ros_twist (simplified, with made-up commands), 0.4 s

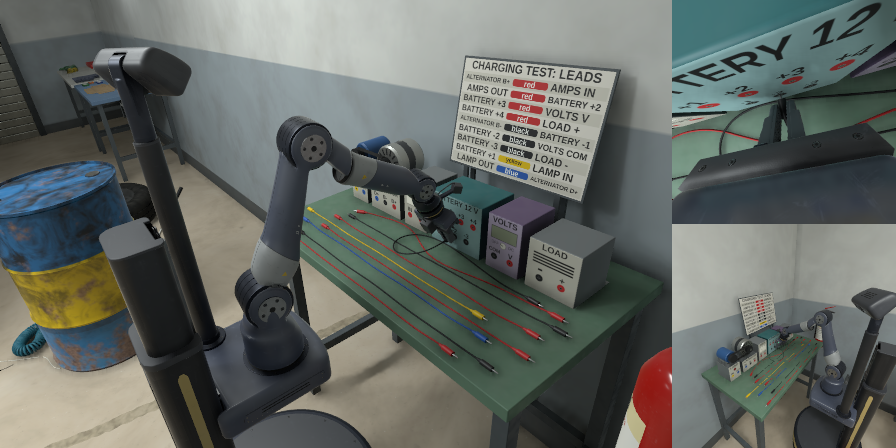R 602 -55 49, 49 0 -87, 0 -100 0, 11. Base. Camera -215 -815 723, 45 75 -48, 82 -56 -10

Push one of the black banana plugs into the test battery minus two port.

twist: {linear: {x: 0.022, y: -0.001, z: 0.000}, angular: {x: 0.00, y: 0.00, z: 0.00}}
gripper: {position: 0.000}
cmd_vel: {linear: {x: -0.001, y: 0.000}, angular: {z: 0.000}}
